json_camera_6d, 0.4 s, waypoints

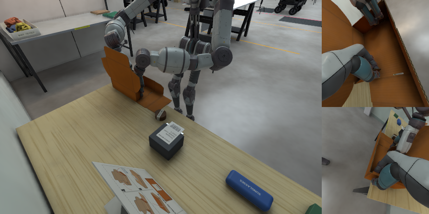R -250 -239 1161, -9 66 74, 63 61 -47, 5, tips 22 47 151, 30 70 153, 6 74 153. L -141 -84 1021, 22 89 41, 87 1 -49, 0, tips 23 -45 153, 30 -63 152, 5 -61 152. Base. Camera 643, -2 -74 -67
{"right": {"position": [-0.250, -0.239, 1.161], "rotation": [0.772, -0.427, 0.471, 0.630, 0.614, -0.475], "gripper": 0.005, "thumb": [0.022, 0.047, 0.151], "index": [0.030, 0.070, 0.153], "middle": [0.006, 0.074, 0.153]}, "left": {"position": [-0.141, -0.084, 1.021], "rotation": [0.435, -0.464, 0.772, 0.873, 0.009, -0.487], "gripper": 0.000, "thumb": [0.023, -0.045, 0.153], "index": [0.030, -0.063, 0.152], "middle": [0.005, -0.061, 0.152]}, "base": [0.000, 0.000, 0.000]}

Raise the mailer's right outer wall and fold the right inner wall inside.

{"right": {"position": [-0.250, -0.239, 1.158], "rotation": [0.774, -0.428, 0.466, 0.631, 0.586, -0.508], "gripper": 0.000, "thumb": [0.025, 0.071, 0.141], "index": [0.029, 0.055, 0.147], "middle": [0.006, 0.064, 0.149]}, "left": {"position": [-0.138, -0.075, 1.029], "rotation": [0.441, -0.459, 0.771, 0.866, -0.009, -0.501], "gripper": 0.000, "thumb": [0.026, -0.077, 0.140], "index": [0.029, -0.048, 0.146], "middle": [0.006, -0.055, 0.149]}, "base": [0.000, 0.000, 0.000]}
